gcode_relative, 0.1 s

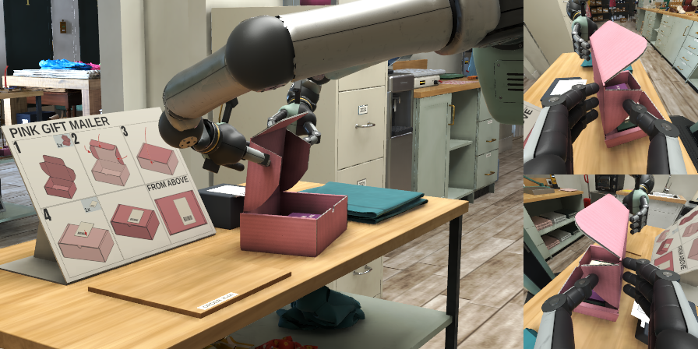R 622 -98 185, -37 85 -37, 89 44 13, 35, tips 0 -27 145, 23 26 147, 0 26 147, -23 26 147. L 574 118 185, 1 -93 -36, -99 4 -13, 35, tips 0 27 145, 23 -26 147, 0 -25 147, -23 -26 147. Camera -315 1409 433, 55 -82 -18, -83 -56 0

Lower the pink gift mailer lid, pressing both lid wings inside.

T1 G91 G1 X-8.1 Y-0.9 Z-0.7 A0.3 B-1.6 C-0.9 S35.2
T2 G91 G1 X-4.0 Y-1.2 Z-1.3 A0.3 B-1.5 C-1.0 S35.0
